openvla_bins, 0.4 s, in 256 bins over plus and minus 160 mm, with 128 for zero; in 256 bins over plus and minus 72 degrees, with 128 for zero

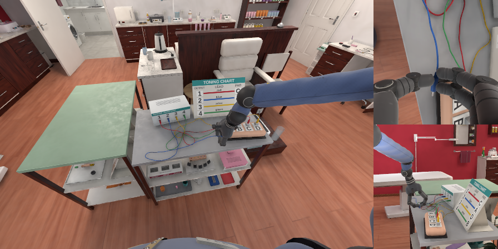R 200 74 862, -10 43 90, 3 -90 44, 3, tips 0 -14 159, 15 10 160, -15 11 160. Base. Camera 747, 0 -70 -71

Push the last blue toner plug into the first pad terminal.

146 98 122 151 126 176 0 128 129 127 128 126 127 128 126 127 128 128 128
